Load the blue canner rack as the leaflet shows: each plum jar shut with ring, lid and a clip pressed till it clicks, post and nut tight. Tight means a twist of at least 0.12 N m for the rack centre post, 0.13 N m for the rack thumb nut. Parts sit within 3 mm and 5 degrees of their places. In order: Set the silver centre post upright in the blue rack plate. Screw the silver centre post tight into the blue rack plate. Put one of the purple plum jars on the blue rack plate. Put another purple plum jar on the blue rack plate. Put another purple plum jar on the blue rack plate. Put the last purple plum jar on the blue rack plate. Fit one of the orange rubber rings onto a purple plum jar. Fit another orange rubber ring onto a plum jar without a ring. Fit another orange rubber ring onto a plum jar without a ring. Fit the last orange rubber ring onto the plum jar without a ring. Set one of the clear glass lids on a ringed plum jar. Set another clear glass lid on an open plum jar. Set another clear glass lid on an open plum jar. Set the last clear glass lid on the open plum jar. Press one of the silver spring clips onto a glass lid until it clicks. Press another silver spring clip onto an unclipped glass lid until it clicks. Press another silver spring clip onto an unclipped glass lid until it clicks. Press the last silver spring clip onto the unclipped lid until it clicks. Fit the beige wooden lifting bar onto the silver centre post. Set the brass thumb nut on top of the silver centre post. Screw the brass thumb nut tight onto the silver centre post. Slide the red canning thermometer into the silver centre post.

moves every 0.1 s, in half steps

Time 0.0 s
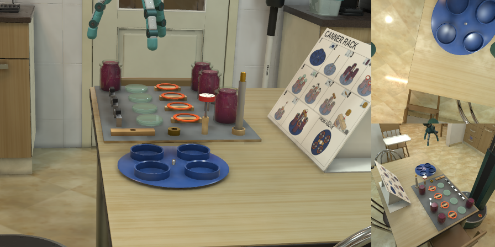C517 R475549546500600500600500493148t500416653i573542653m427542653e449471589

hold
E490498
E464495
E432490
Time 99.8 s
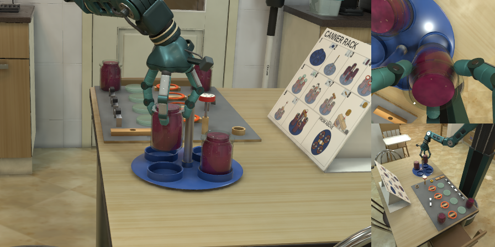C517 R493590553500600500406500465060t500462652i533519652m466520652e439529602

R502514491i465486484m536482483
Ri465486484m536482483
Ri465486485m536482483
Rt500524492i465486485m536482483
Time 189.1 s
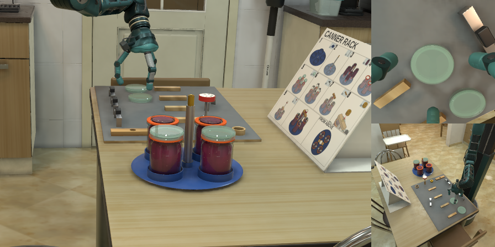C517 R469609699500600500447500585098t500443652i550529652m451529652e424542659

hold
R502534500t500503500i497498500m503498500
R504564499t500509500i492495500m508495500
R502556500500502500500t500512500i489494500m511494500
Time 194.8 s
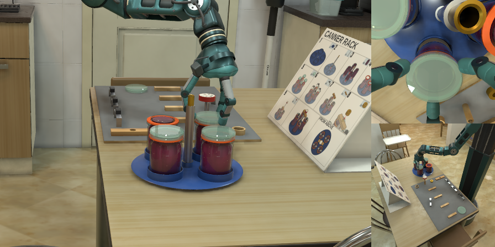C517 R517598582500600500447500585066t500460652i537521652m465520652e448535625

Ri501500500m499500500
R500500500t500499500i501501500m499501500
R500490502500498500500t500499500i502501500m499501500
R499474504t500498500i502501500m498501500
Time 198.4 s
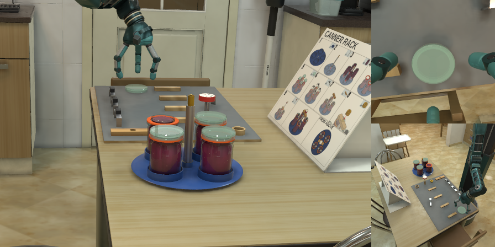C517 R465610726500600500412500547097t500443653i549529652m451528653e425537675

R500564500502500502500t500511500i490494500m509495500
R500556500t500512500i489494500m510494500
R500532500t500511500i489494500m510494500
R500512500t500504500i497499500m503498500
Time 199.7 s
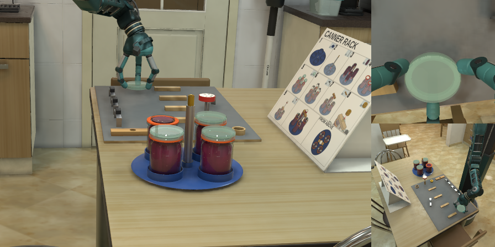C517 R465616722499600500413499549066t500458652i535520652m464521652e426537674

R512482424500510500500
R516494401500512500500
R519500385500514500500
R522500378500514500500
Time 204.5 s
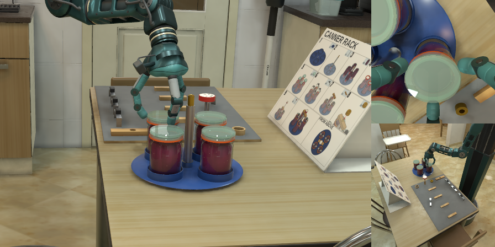C517 R490598579500600500457500590070t500456652i537522652m462522652e427543632

R498474502t500497500i502501500m498501500
R497458507t500493500i506504500m494503500
R493452518500502500500t500494500
R486464535500506500500
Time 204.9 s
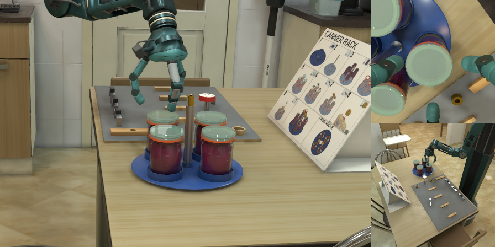C517 R489589582500600499458501591082t500450652i542524652m458524652e427543632

R478484559500508500500t500499500
R469502583502510500500
R460514603502510502500
R454520616500510502500
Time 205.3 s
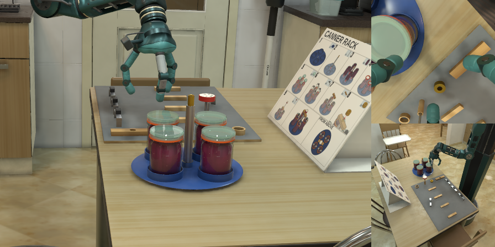C517 R481590601500600500464500593084t500450652i543525652m457525652e417544640

R454524623
R454524623
R454524623502496500500
R452526623502490500500
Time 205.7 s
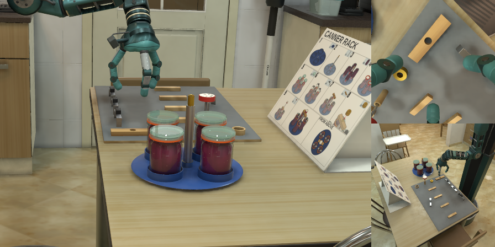C517 R471594627501600499464502593084t500450652i543525652m457525652e401544642

R452526623502482502500
R454526623504476501500
R455524622504472501500
R458522612502470502500
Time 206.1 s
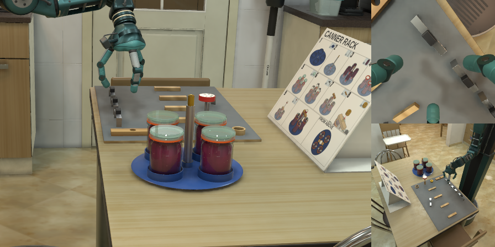C517 R461599653501600499448502585084t500450652i543525652m457525652e396542632

R463520596503472504500
R471516575503478504500
R481512552504484501500
R490506532504490501500
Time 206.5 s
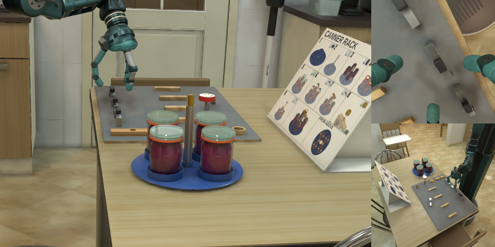C517 R456602667501600499436501577084t500450652i543525652m457525652e402543629

hold
hold
hold
Rt500518500i488493500m511494501
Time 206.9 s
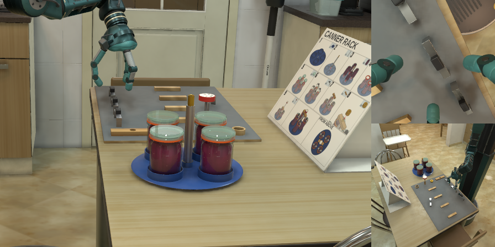C517 R455602667500600500435500576083t500450652i543525652m457525652e402543630

R500500502t500515502m509495502
Rt500515501i488493500m509495502
Rt500516500i493496500m510494501
Rt500515499m511494500
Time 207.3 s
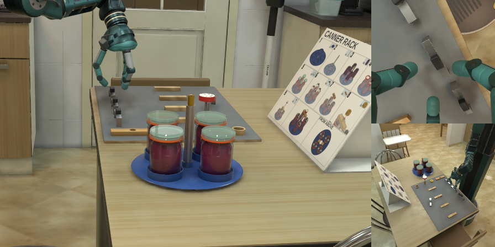C517 R455602668500600500435500576049t500472653i530517652m469518654e403543630

Rm512493499
Rt500505499m512493498
hold
hold
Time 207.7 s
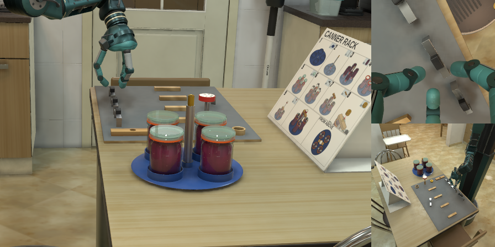C517 R455602668500600500435500576033t500480652i529517652m482511653e403543630

hold
R500520498
R500540498
R500542500
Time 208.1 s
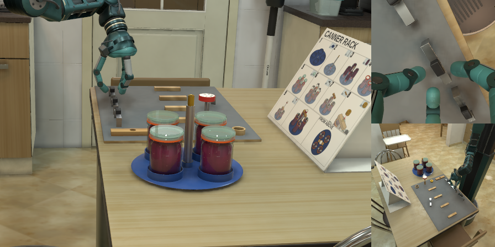C517 R455608667500600500435500576032t500480652i529517652m483510652e403543630

R500534500
R500524500
R500516500
R500510500
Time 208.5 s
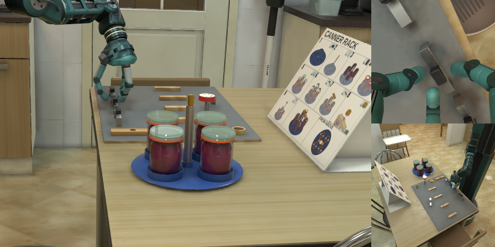C517 R455613667500600500435500576032t500480652i529517652m483510652e403543630

R500506500
hold
hold
Rt500510500i491495500m508495500
Ri492496502
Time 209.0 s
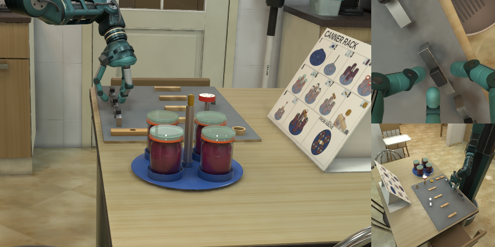C517 R455613668500600500435500576029t500482652i528516653m484509652e403543630

Rt500508500i492495501
Ri490494500
Ri492495499
Ri490494498
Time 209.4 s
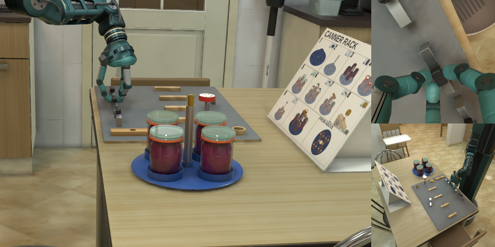C517 R455613668500600500435500576013t500489653i519511654m490506653e403543630

Ri487492495m502499500
Rt500502499i485491493m503498499
Ri484491492m504498499
Rt500503498m505497498
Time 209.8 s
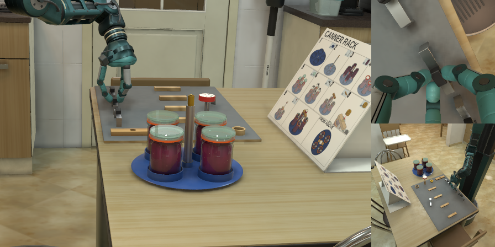C517 R455613668500600500435500576012t500489653i518510654m490506653e403543630

Rt500504498i484491492m506497498
hold
hold
R502490498
R505478495
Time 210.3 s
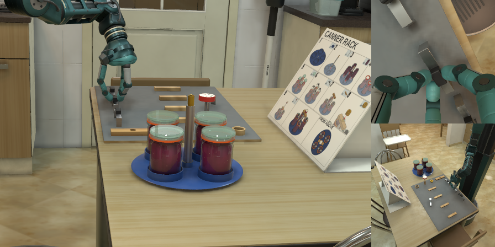C517 R456612667500600500435500576011t500489653i518510654m491505654e403543630

R518464487
R532456476498502500500
R556464459
R575478443
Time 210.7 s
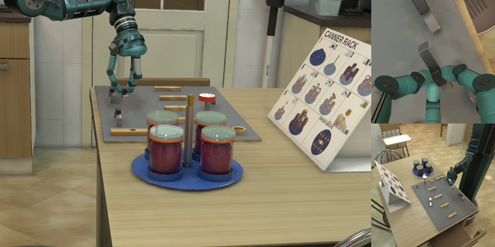C517 R465604660500600500436500577011t500489653i518510654m491505654e402543633

R590490428
R597494421500502500500
R596492415
R593488412498502498500
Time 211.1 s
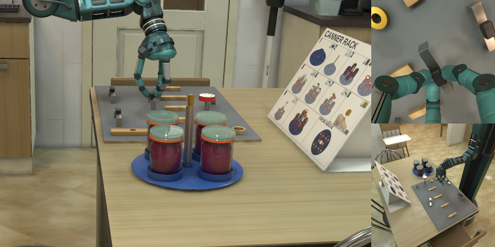C517 R485602643499600501437499578011t500489653i518510654m491505654e409544641

R588478406
R582468405498502498500
R574456403
R565448402
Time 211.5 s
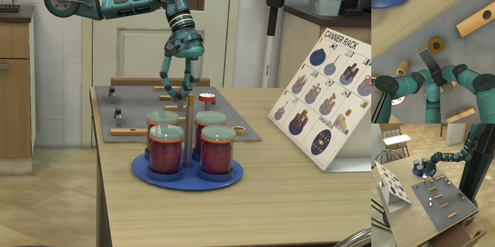C517 R502594623499600500438499578011t500489653i518510654m491505654e424544641

R559442400500502498500
R552442397
R545450392498502498500
R540464385
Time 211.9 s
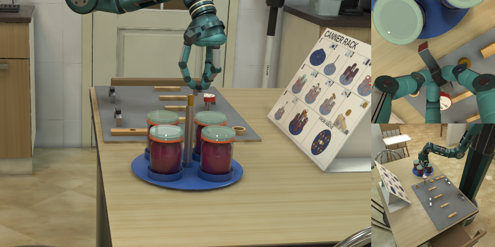C517 R512583600500600500439500579011t500489653i518510654m491505654e439540634

R535480380
R532492376500502500500
R526498377
R523498382498502498500
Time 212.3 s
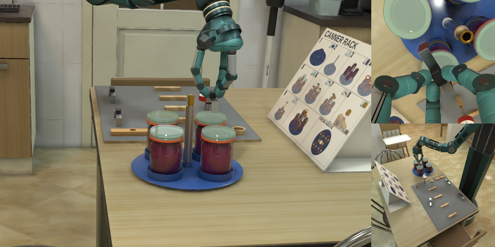C517 R519582573499600501440499580011t500489653i518510654m491505654e451533621

R516500397498502498500
R511500417498502498500
R509500441
R507500462
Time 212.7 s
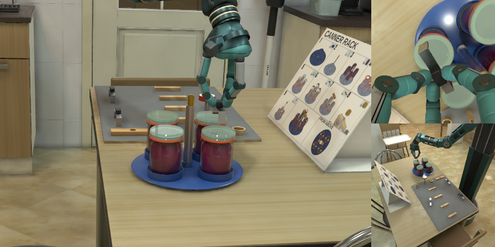C517 R521582557499600500441500580011t500489653i518510654m491505654e457525610

R503502481
hold
hold
hold
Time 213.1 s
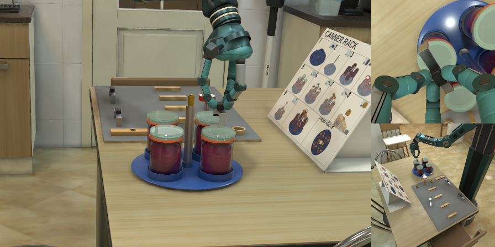C517 R521582555500600500441500580011t500489653i518510654m491505654e458523609

hold
R500514500
R500528500
R500530502
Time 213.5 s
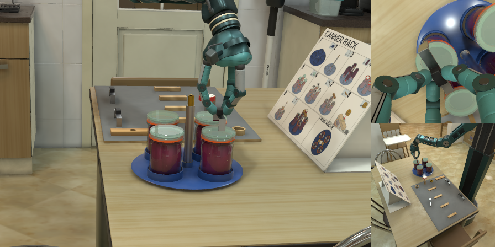C517 R521586555500600500441500580011t500489653i518510654m491505654e458523609

R500526502
R500524500
R500520500
R500516500
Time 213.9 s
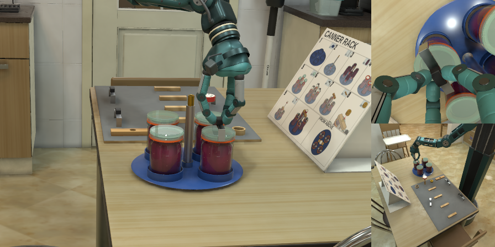C517 R521591555500600500441500580011t500489653i518510654m491505654e458523608

R500514500
R500512500
R500512500
R500510500500498500500
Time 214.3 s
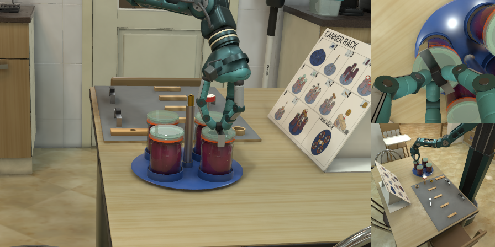C517 R522593555500600500440500580011t500489653i518510654m491505654e459522608

R500508500
R498510500
R500512500
R500512500
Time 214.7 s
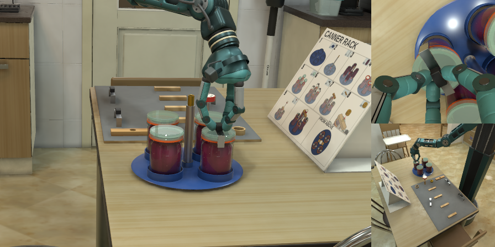C517 R522594555500600499440500580011t500490652i518510654m491505653e459522607

R500510500t500501500i495497498m500500499
R500504500m501500498
R498494500502500500500m501500497
R498486500m502499497
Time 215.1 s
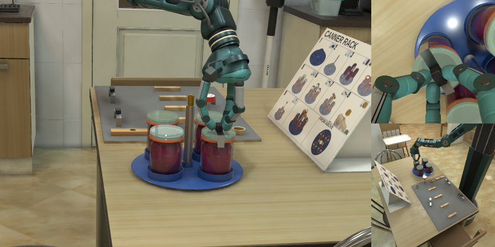C517 R521593555500600500440500580013t500489653i519511655m490506652e459522608

R498480500m503498497
R500482502t500502499i494497497m504498498
R498492502
Rt500499500m499501503
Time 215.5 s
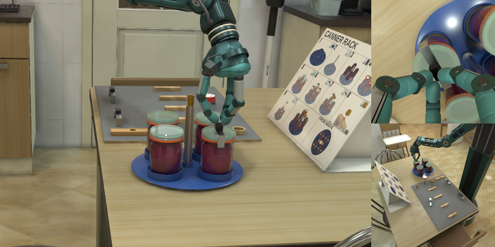C517 R521591556500600500440500580005t500491652i513508652m493504650e458523608

Rt500499500
hold
hold
R500500500500502500500t500493500i502501501m492504500
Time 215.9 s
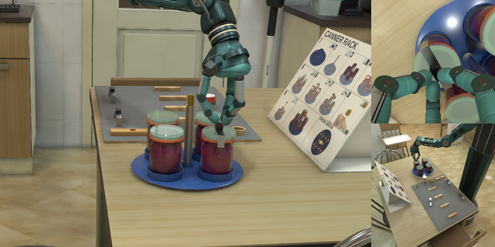C517 R521591555500600500440500580007t500489652i513508652m491505653e458523608

Rt500487500i507504501m486508499
Rt500486500i509505501m484509499
R500496502500498500500m491505500
R500484510
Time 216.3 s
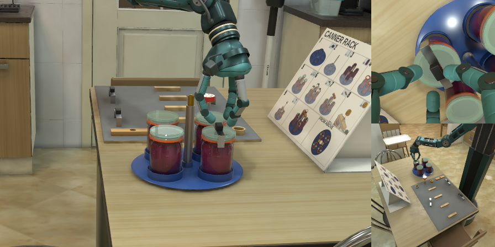C517 R522590556500600500440500580034t500475652i521512653m477513652e458523608

R498472523500496500500
R499466549500492500500
R498470576500486500500
R495484603500482500500
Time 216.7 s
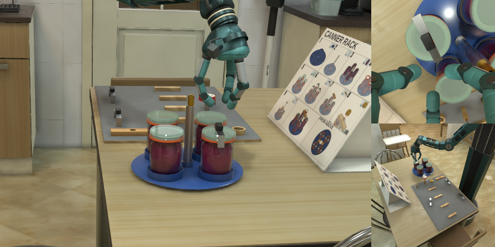C517 R521584568501600500434501575035t500474652i522513653m477513652e454528615

R490498622500480502500
R483508629500478502500
R477514630502476500500
R471516629502476500500
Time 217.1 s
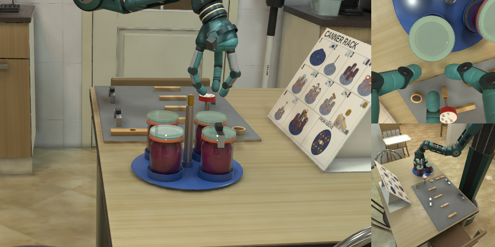C517 R517585596501600500422501563035t500474652i522513653m477513652e444537629

R465514629502478502500
R460514625502478502500
R455514622502476502500
R449516621500476500500
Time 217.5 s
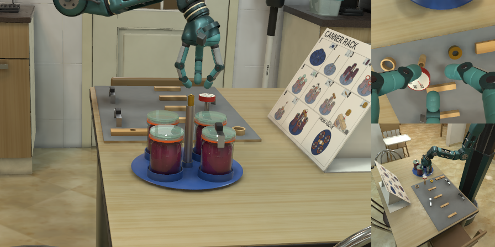C517 R508588622500600500413500549035t500474652i522513653m477513652e430542639

R445516620502476500500
R440516615502476500500
R434518614502476502500
R429520611502476502500
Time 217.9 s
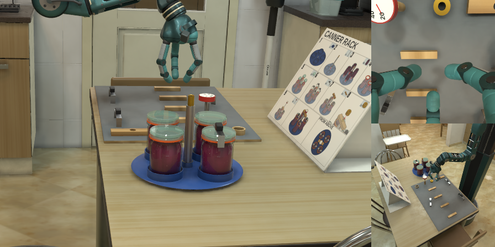C517 R494592648500600499405501532035t500474652i522513653m477513652e415544642

R426520607502476502500
R422520604502474502500
R417520601502474502500
R412520596502474502500
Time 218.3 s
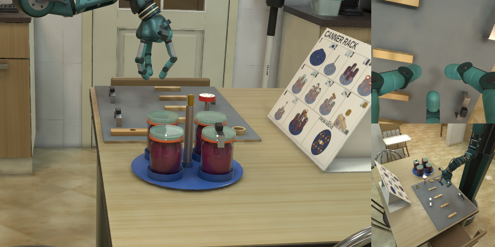C517 R477596669500600499401500514035t500474652i522513653m477513652e405544637

R409522592502472502500
R407522588502472502500
R407522582502472502500
R415520569502474502500
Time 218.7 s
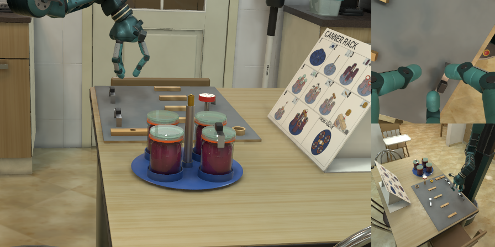C517 R457600687501600500400501493035t500474652i522513653m477513652e405543630

R429518554500480502500
R450512538500486502500
R468508526502490502500
R484504513502494502500
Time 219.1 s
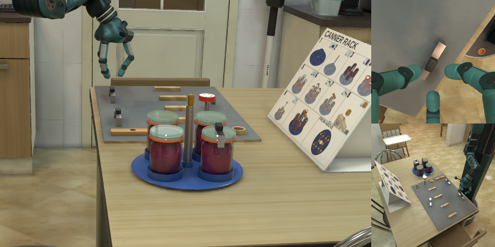C517 R447602695501600500401501483035t500474652i522513653m477513652e408543629

R495502505
hold
hold
Rt500493500i495497499m506497500
hold
